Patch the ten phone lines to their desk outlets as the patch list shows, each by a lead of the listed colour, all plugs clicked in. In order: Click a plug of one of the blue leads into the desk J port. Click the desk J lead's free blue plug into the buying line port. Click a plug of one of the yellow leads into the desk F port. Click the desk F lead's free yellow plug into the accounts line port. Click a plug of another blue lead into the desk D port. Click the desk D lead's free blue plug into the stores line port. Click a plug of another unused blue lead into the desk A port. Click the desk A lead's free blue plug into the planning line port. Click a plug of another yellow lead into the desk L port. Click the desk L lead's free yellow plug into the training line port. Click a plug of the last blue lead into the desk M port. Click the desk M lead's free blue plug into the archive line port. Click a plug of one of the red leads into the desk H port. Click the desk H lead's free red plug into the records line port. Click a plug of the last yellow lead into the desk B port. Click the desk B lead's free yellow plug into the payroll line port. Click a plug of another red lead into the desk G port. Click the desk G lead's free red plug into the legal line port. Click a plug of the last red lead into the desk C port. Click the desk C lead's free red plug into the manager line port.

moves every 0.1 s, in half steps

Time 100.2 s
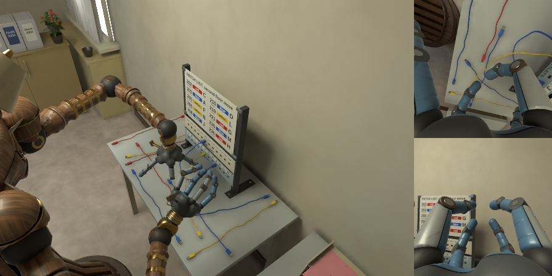C541 R501704429558451566577560478050t500465679i535500679m500535679r465500679e451724277 L458768487500600500481500598020t500520662i646500657m500480663r354500658e384687555

R551456398503492497500e443438421 L568506410500564497500
R551460401503490500500e443438429 L568508410499566499500
R547464408501492501500e451438442 L568508410499566499500
R540468418501494501500e460444458 L568508410500564497500
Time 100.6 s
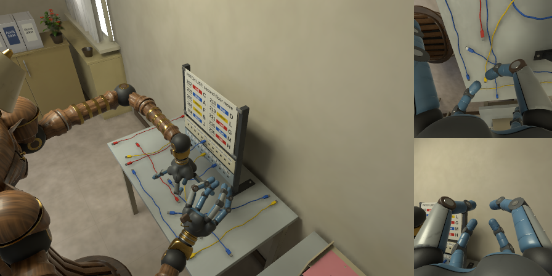C541 R512695406553450569578560484050t500465679i535500679m500535679r465500679e437709260 L474769466499600500531500595020t500520662i646500657m500480663r354500658e404689538

R533474434501494501500e470454470 L568506410500564497500
R524478448e477462477 L566506411500564497500
R517484463500498500500 L564520417500560497500
R508490480500498500500 L557538424499556496500
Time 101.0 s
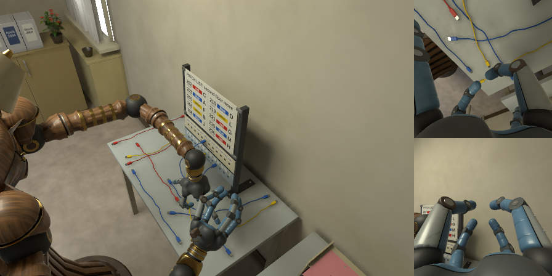C541 R519690391550450571578561488050t500465679i535500679m500535679r465500679e431700255 L491773443499600500577501564020t500520662i646500657m500480663r354500658e419692518

R503494492 L542560443499542496500e538538431
L525578469500524497500e521538453
R496498501 L511586489500510497500e508548472
L501590499e500552486
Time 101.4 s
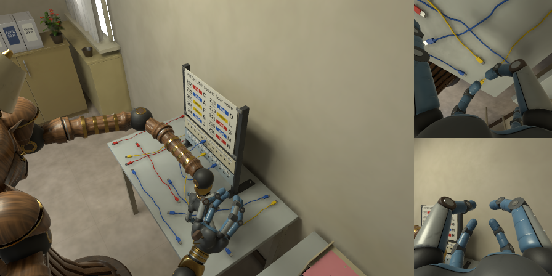C541 R520690390550450571578561488050t500465679i535500679m500535679r465500679e430699254 L498789434499600501589501545020t500520662i646500657m500480663r354500658e425700506

L499586504499500496500e500552486
L496584504e499548487
L497566503
L497546503
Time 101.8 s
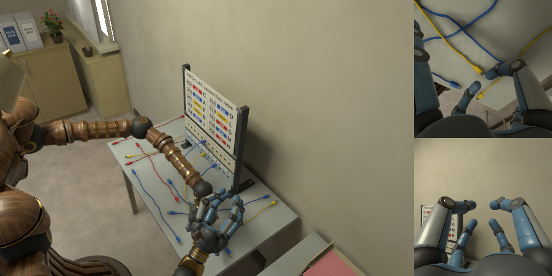C541 R520690390550450571578561488050t500465679i535500679m500535679r465500679e430700254 L498807434500600500589500545020t500520662i646500657m500480663r354500658e424710504

L499520501
L496506501
hold
hold
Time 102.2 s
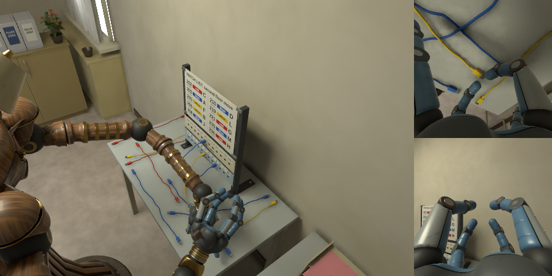C541 R520690390550450571578561488050t500465679i535500679m500535679r465500679e430699254 L498810434500600500589500545020t500520662i646500657m500480663r354500658e424712504

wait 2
R496498501
R493498504 L497498503
L496498504
hold
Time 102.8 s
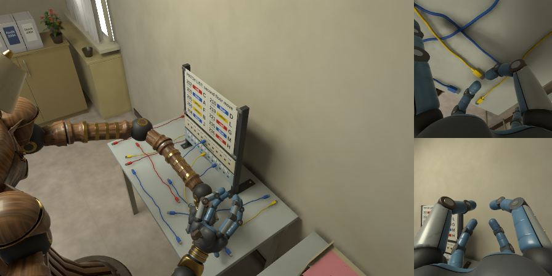C541 R519690390550450571578561488050t500465679i535500679m500535679r465500679e430700254 L498810435500600500589500545020t500520662i646500657m500480663r354500658e424712504

hold
hold
L492510497
L486522494
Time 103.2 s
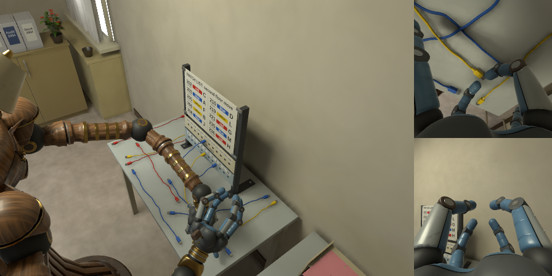C541 R520690390550450571578561488050t500465679i535500679m500535679r465500679e430700254 L497812434500600500589500545020t500520662i646500657m500480663r354500658e424713504

L484528496
L486528497501500501500
L490524499
L493518499
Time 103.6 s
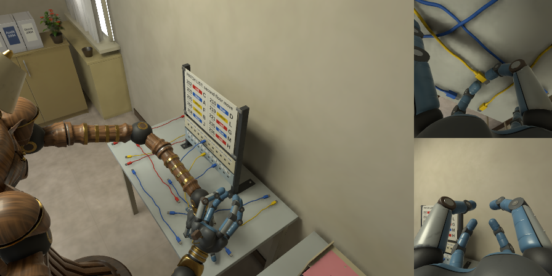C541 R520690390550450571578561488050t500465679i535500679m500535679r465500679e430700254 L495818433499600501589500545020t500520662i646500657m500480663r354500658e423716503

L496514501
L497512500t500498500m500503500e501506490
L497506500t500495500m500505500e503500492
hold
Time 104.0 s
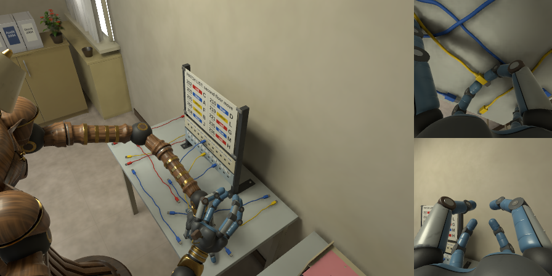C541 R519690390550450571578561488050t500465679i535500679m500535679r465500679e430700254 L494820433500600501589500545015t500517662i646500657m500483662r354500658e423717503

Lt500496501m500504501
Lt500500499i499500501m500502498
Lt500496496i496500504m500508494r504500503
Lt500493494i493500506m500513490r508500506
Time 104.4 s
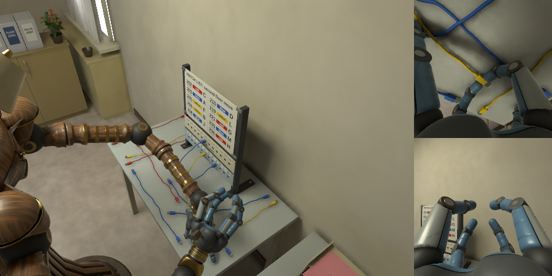C541 R520690390550450571578561488050t500465679i535500679m500535679r465500679e430700254 L494820433500600500589500545010t500515661i644500659m500486661r357500660e423717503

Lt500492495i491500508m500513491r508500506
Lt500492495i490500508r508500506
Li491500507r508500506
Li491500507
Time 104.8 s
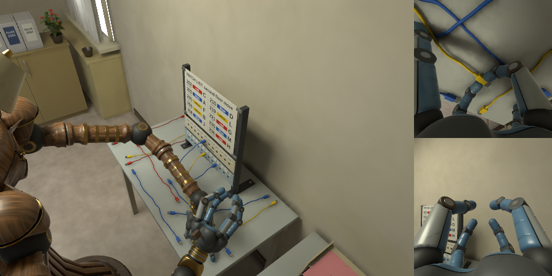C541 R519690390550450571578561488050t500465679i535500679m500535679r465500679e430700254 L494820433500600501589500545009t500515661i638500664m500486661r361500663e423717503

L499492501i491500506r508500506
L497480503
L494466508i494500504r508500505
L492452517i492500505r508500505
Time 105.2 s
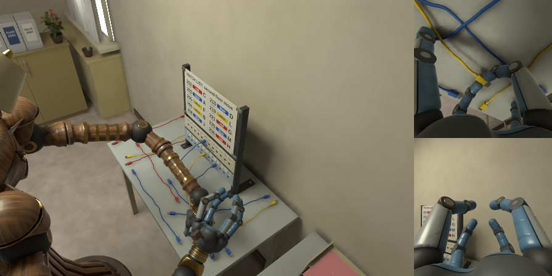C541 R520690390550450571578561488050t500465679i535500679m500535679r465500679e430700254 L494815435500600501589500545009t500515661i630500670m500486661r370500669e423715504

L484430530r508500505e490460538
L480412542r508500505e486450548
R492500508 L477404551497494503500i497500501r509500505e477450557
R487506516 L473406558493486507500e472460557
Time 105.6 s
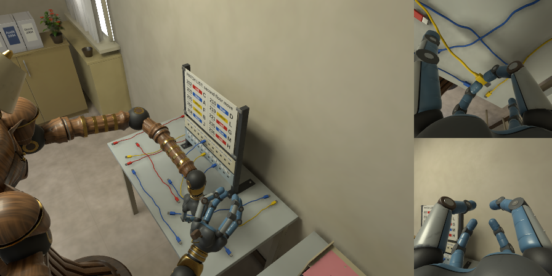C541 R519690391550450571578561488050t500465679i535500679m500535679r465500679e431700254 L490796444500600499588501548009t500515661i622500674m500486661r380500675e419705516

R476516527499498501500 L469414571489470511500i498500501e462470564
R466526540497496503500 L465426583487452516500i496500502r503500501e456476566
R453536555497496503500e523532520 L463446588487440521500e452492562
R442542566496494501500e527538527 L466458585487434524500e455502554
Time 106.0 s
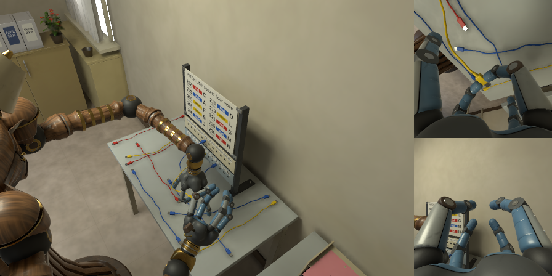C541 R513696399549452572577562489050t500465679i535500679m500535679r465500679e433705257 L484783459492599490568513572009t500515661i619500676m500486661r384500677e409699532

R435552576496494501500e531550534 L465464583490432527500e459500547
R429560585496492501500e537560542 L463466582493432527500i498500501r501500500e459498544
R424560588494492503500e540560548 L465466581499434524500e458488537
R424562588494492503500e540560554 L463466582504434521500e458480540
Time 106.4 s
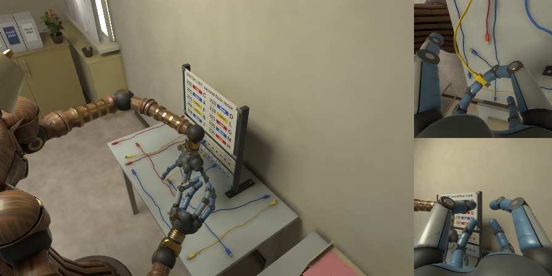C541 R498709418547455576577563490050t500465679i535500679m500535679r465500679e440718265 L477775477483596478520525595009t500515661i617500677m500486661r385500677e398698543

R424560588493492501500e538562561 L462464581513436516500e456468538
R425560589493492501500e537562565 L463464579521438510500e455458537
R425562589494492503500e535564572 L462464578528438503500e452446534
R425562589494492503500e531564576 L462466578533438496500e449436531
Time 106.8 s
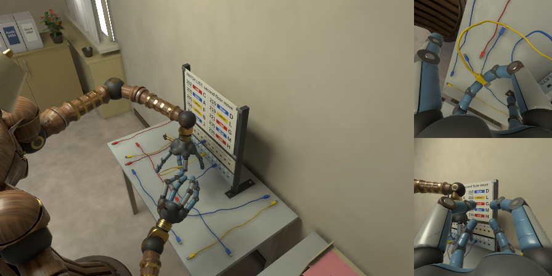C541 R480725441543459581576564492050t500465679i535500679m500535679r465500679e448733279 L468767497488598487465508593009t500515661i617500677m500486661r385500677e386688553

R422562589494492503500e527564581 L462466575535438490500e446432528
R424562588494492503500e523564582 L462464575535436484500e446432523
R426562588494492503500e517562585 L462464575535436479500e446434520
R426560588494492503500e511560588 L462466572534438477500e449442514
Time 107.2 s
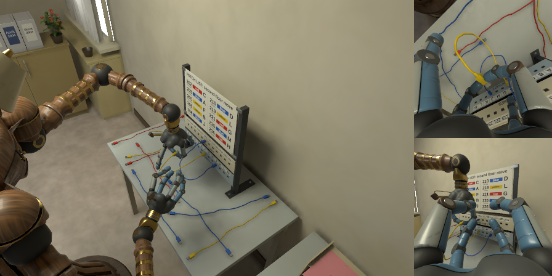C541 R466737458539462584575565494050t500465679i535500679m500535679r465500679e453748297 L462760513501600508429495570009t500515661i617500677m500486661r385500677e373672559

R425562586493492501500e504560589 L466470565528444477500e459452510
R426562585493492504500e497558588 L472476554523450480500e467464507
R434556578494492503500e493550581 L480482540516464484500
R442548566494494503500e492542571 L489488523508480492500
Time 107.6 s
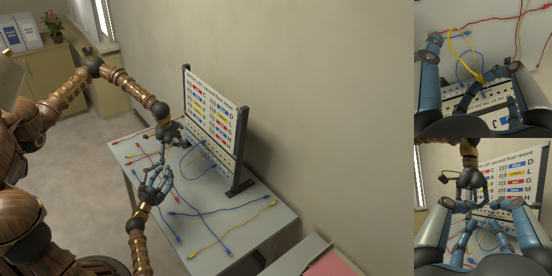C541 R451751478535466587575566496050t500465679i535500679m500535679r465500679e452761316 L457755526510596527408499538009t500515661i617500677m500486661r385500677e364664562

R453538552494496503500e492532557 L493492510504490496500
R465530541496496501500e492524545 L497496500
R476520527e496514530
R486510514
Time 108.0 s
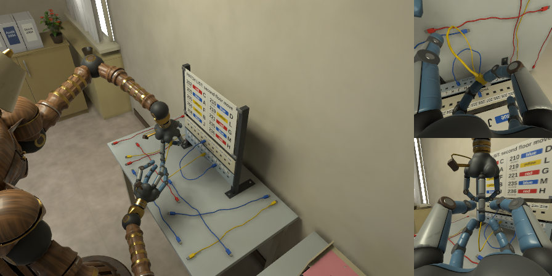C541 R442758489533469589574567496050t500465679i535500679m500535679r465500679e450768327 L456754527511595529406500534009t500515661i617500677m500486661r385500677e363663562

hold
R499500499
hold
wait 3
R499498496 L499498496
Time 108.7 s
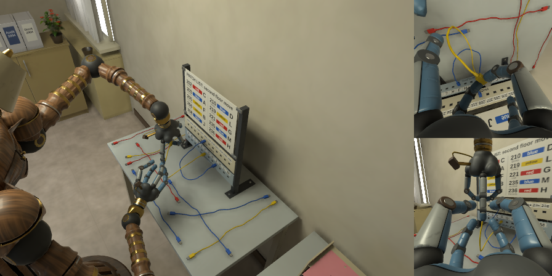C541 R442759489533469589574567496050t500465679i535500679m500535679r465500679e450768328 L456754527511595529406500534009t500515661i617500677m500486661r385500677e363663562

R500498494
R500498494 L499498496
hold
hold
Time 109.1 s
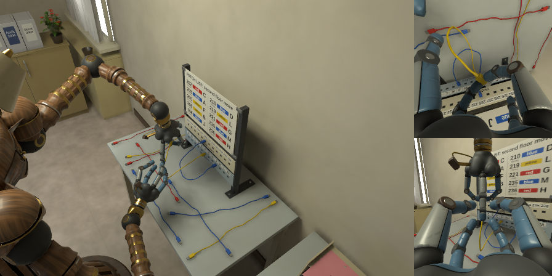C541 R442759489533469589574567496050t500465679i535500679m500535679r465500679e450768327 L456754527511595529406500534009t500515661i617500677m500486661r385500677e363663562

R504494510500498500500t500502500i498500500m500497500r502500500 L496502487
R510490527t500505500i495500500m500494500r505500500 L492504477
R514486545t500505500 L489508469
R516486558t500505500i495500500m500494500r505500500 L489510466
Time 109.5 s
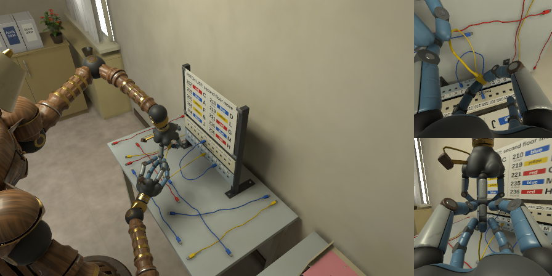C541 R444757495532469589574567497042t500469679i531500679m500530679r469500679e451768332 L455755523511595529406500534009t500515661i617500677m500486661r385500677e365664561

R517496559t500505500i495500500m500495500r505500500e506504557 L489508469
R516508552t500502499i497500499m500496498r503500499e506502551 L490506473
R514510542t500507497i490500496m500489495r510500496e503502542
R511508531t500501500i497500499m500497499r502500499e500502534
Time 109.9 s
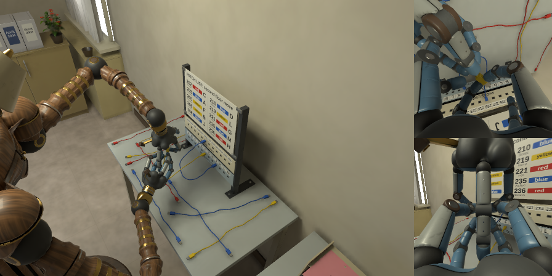C541 R449758507532469589574567497029t500475678i525500678m500523677r475500678e451770343 L453757518511595529406500534009t500515661i617500677m500486661r385500677e367664561

R508500523t500505498i493500497m500493497r507500497e501498524
R504494516t500498501i502500502m500503502r497500502e503498517 L499498496
R501496507t500502501i500500502m500500502r500500502
Rt500501502i500500503r500500503
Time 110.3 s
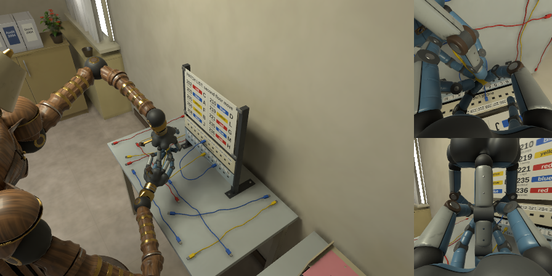C541 R450758511532469589574567496025t500477678i523500678m500522678r477500678e452770347 L453757518511595529406500534009t500515661i617500677m500486661r385500677e367664561

Rt500503501i497500501m500497501r503500501
Rt500504500i495500500m500496500r505500500
Rt500505500i494500500m500495500r506500500
Rt500505500i494500500m500495500r505500500
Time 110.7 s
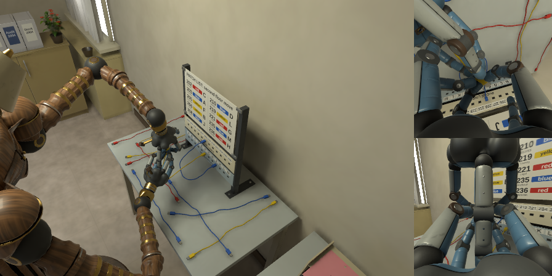C541 R450758511532469589574567496016t500482679i518500680m500517679r482500679e452770347 L453757518511595529406500534009t500515661i617500677m500486661r385500677e367664561

Rt500505500i494500499m500495500r506500499
Rt500505500i499500499m500499500r506500500
Rt500502499i494500497m500495498r504500498
Rt500505496i490500494m500490494r508500495
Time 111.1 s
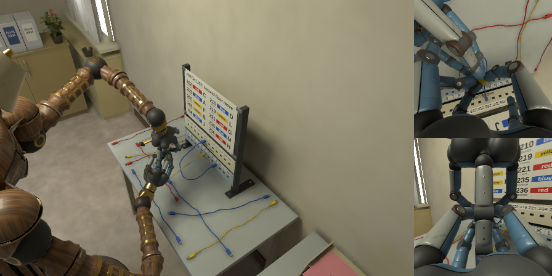C541 R450758511532469589574567496010t500485679i515500679m500515679r486501679e452770347 L453757518511595529406500534009t500515661i617500677m500486661r385500677e367664561

Ri491500496r507499495
Ri493501497m500493497r506499497 L499498496499500501500
Rt500503499i492501497m501494497r506500497 L499498496487500504500
Rt500503499i491501496m501492496r507500496 L497498497475500508500
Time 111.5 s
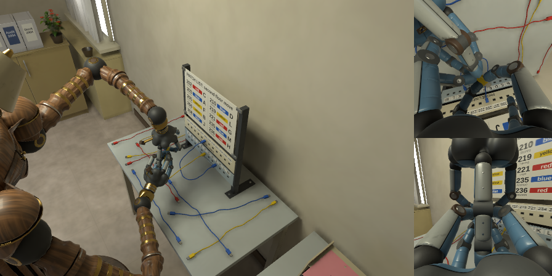C541 R450758511533469589574567496004t500488677i512499678m499512677r488500677e452770347 L453757518508597523406500534009t500515661i617500677m499486661r385500677e366665561

Rt500504498i490501495m501492495r508500495 L499500499462500513500e479538516
Rt500505498i489501494m501490495r509500495 L499498499458500514500t500494496m501510494
Rt500506497i488501493m501489494r511500494 L500498497463500511500t500498499m500503498
Ri487501492m501488493r512500493 L500498497472500508500t500501500m500499500
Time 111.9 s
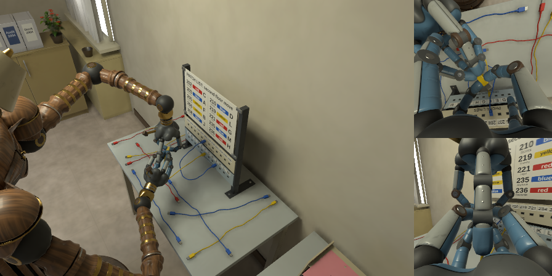C541 R450758511533469589574567496003t500489677i511499678m499511678r488500677e452769347 L453757517498600495406500534010t500515662i617500677m499486662r385500677e360674565

Rt500507496i485501492m501486492r513500493 L500498497483500506500t500501500m500498500
Rr513500492 L500494497492500503500t500502499m501498499
L499482499t500502499m501498499
L500466500t500502499m500498500
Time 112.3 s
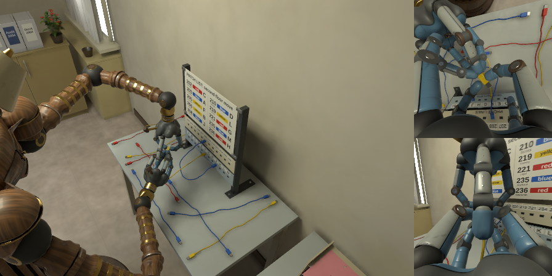C541 R450758511533469589574567496003t500489677i511499678m499511678r488500678e452769347 L453755517496599488406500535016t500518661i617500677m499483661r385500677e360677566

L500436503501498501500e503464494
L497410500501492501500t500501501i514500492m500498501r486500493e499450493
L489402483506472500500i517500490m501498501r479500489e493436490
R499496499 L479406467508450500500i517500490m501498501r483500490e492426486
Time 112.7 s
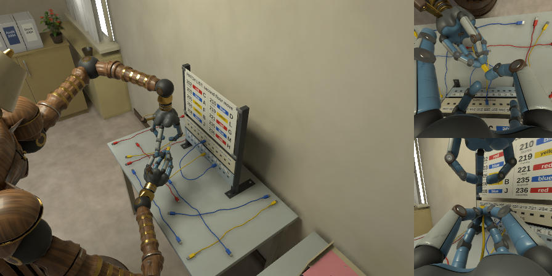C541 R450758511532469589574567496003t500489677i511499678m499511678r488500678e452770347 L451736516498600491402499520019t500520662i630500669m500481662r369500669e358666564

R501494510497506503500 L473414456510438501500i516500489r484500489e489420483
R507494527496514504500 L470424453510436501500i512500491m500499501r489500491
R510492547492522506500t500508495i484501490m501486491r515500491 L475440460507446501500t500501501r492500493e497456486
R513488561489528508500t500510495i482501489m501483490r517500490e448540581 L480454472506458500500i504500496r496500497e506492494
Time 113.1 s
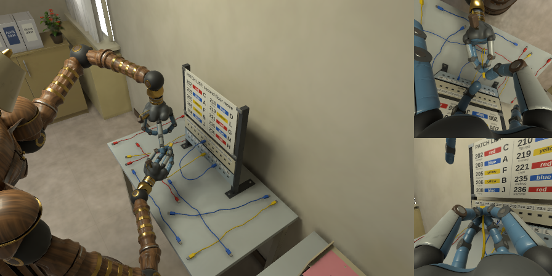C541 R453756519544474586570569485002t500489677i511499678m499511678r488499678e449772355 L445721507500600498403500475020t500520663i644500659m500480663r359500662e355650561

R513488566487530510500t500511493i480501487m501481488r519500488e426548590 L484464479504466501500e511508500
R513492561487528510500t500512493i479501486m501480487r520501487e434532592 L489474483501478501500e511510500
R511494557487528510500 L493484487501488501500e510506499
R511494554489526508500 L497490489501492501500e510506499
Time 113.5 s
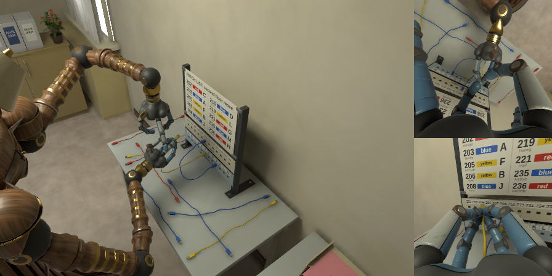C541 R457756533563486577560572464002t500490677i511499678m499511678r489500678e437778376 L443716505500600500408500460021t500520663i646500658m500480663r354500658e355651561

R511494557489526508500 L497490489501494501500e508506500
R514504562489526508500 L496492493500496500500
R511518571489526508500
R510526572490524507500e472452610
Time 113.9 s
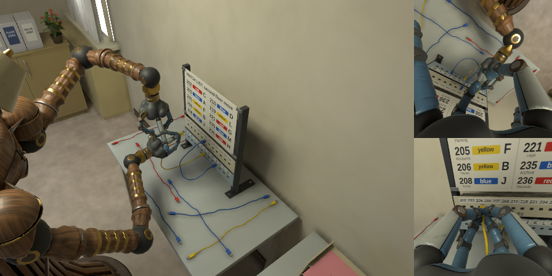C541 R461759548577496564547571448002t500490677i511499678m499511678r489500677e433771399 L443715504500600500409500458021t500520663i646500658m500480663r354500657e356651561

R510532566492518506500e472452596
R517534554494512506500e473460575
R521530535497508503500e482472549
R523524523e492480531 L500498494
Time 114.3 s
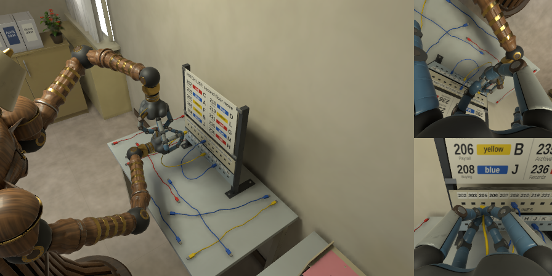C541 R465766559582499557541571442002t500490677i511499678m499511678r489500677e428763415 L443715504500600500409500458021t500520663i646500658m500480663r354500657e356651560

R523518517
R518512510
R508506503
Rt500511494i480501488m501481489r518500489
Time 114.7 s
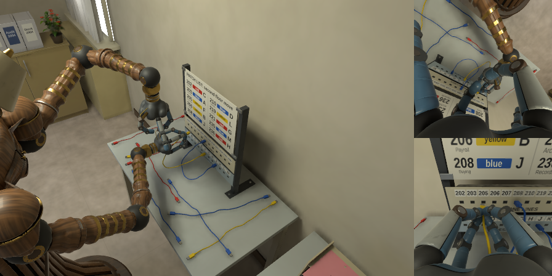C541 R469769561582500557541571442002t500490677i511499678m499511678r489500678e428761418 L443715504500600500409500458021t500520663i646500658m500480663r354500657e356651560

Rt500507496i485501491m501486492r513500492
hold
Rt500508495r514501492
R500496497499500501500
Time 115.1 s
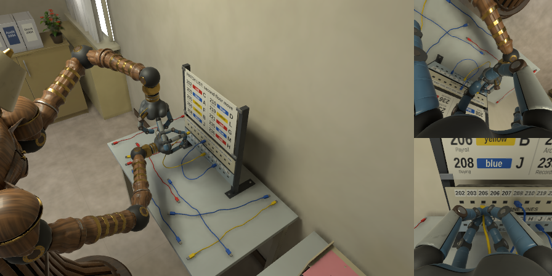C541 R469769561582500557541571442002t500489677i511499678m499511678r489500678e428761417 L443715504500600499409500458021t500520663i646500658m500480663r354500657e356651560

R501496499497500500500
R504496501493502496500
R507498504487504493500
R511498506486506494500
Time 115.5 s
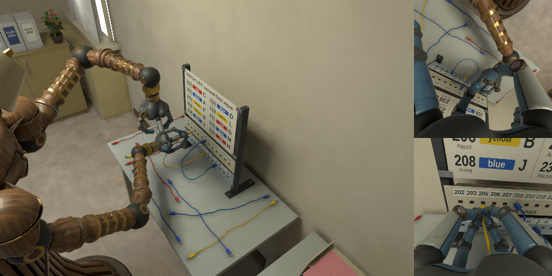C541 R470769562583502555541565436002t500489677i511499678m499511678r489499678e428760419 L443715504500600500409500458021t500520663i646500658m500480663r354500657e356651560

R510496504484506496500
R507496504487504496500
R508496503493502496500i483501490m501485491r515501491
R510498501i484501491r514501492
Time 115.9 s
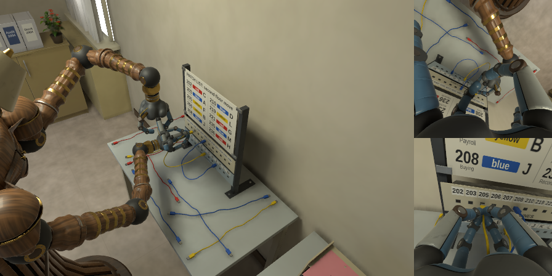C541 R473769563585503553541558430002t500489677i511499678m499511678r489499678e427757422 L443715504500600500409500458021t500520663i646500658m500480663r354500657e356651560

R507498501
R507498504499500501500
R508496506e501484513
R510496504e501484513
